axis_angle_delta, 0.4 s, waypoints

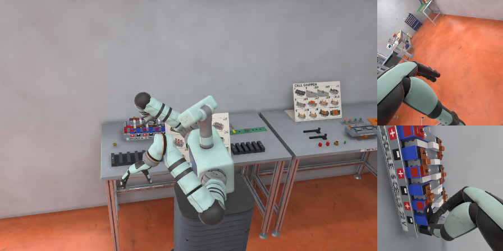R 209 -605 155, -55 -13 -82, 21 -98 1, 7, tips 12 26 104, 13 53 105, 6 38 53. L 399 302 455, 0 0 -100, -100 0 0, 81, tips 13 10 103, 18 -89 104, 3 -90 105. Base. Camera 442 1245 1287, -20 -83 -52, -98 22 4

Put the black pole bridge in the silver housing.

right position: -5.7 -5.2 -1.2; rotation: 0.03 0.04 -1.00 12.1; gripper: 0.0; thumb: 0.1 0.9 -0.3; index: 0.1 -1.0 -0.3; middle: 0.0 0.0 0.1
left position: 0.0 -0.3 0.1; rotation: 0.96 0.23 0.13 0.1
base: 0.0 0.0 0.0
